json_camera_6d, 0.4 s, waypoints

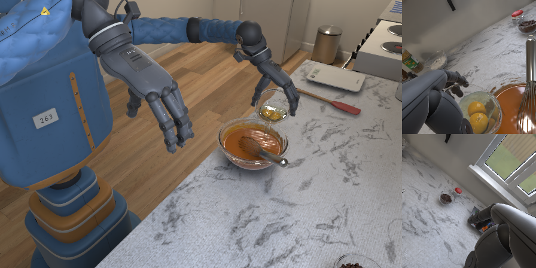R -75 -19 534, 0 79 62, 82 35 -45, 96, tips 17 -13 122, 29 106 124, 6 107 125, -18 107 121. L 211 -82 933, -6 85 52, -91 -26 33, 96, tips 17 7 123, 30 -112 119, 6 -104 125, -18 -105 121. Camera 659, 0 -79 -62
{"right": {"position": [-0.075, -0.019, 0.534], "rotation": [0.574, -0.503, 0.647, 0.819, 0.355, -0.451], "gripper": 0.096, "thumb": [0.017, -0.013, 0.122], "index": [0.029, 0.106, 0.124], "middle": [0.006, 0.107, 0.125], "ring": [-0.018, 0.107, 0.121]}, "left": {"position": [0.211, -0.082, 0.933], "rotation": [-0.415, 0.456, -0.788, -0.908, -0.262, 0.327], "gripper": 0.096, "thumb": [0.017, 0.007, 0.123], "index": [0.030, -0.112, 0.119], "middle": [0.006, -0.104, 0.125], "ring": [-0.018, -0.105, 0.121]}}

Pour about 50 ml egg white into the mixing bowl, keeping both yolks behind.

{"right": {"position": [-0.075, -0.019, 0.535], "rotation": [0.573, -0.504, 0.646, 0.819, 0.354, -0.451], "gripper": 0.096, "thumb": [0.017, -0.013, 0.122], "index": [0.029, 0.106, 0.124], "middle": [0.006, 0.107, 0.125], "ring": [-0.018, 0.107, 0.121]}, "left": {"position": [0.210, -0.082, 0.931], "rotation": [-0.417, 0.525, -0.741, -0.908, -0.258, 0.329], "gripper": 0.083, "thumb": [0.018, -0.008, 0.125], "index": [0.031, -0.102, 0.122], "middle": [0.005, -0.093, 0.126], "ring": [-0.018, -0.105, 0.121]}}
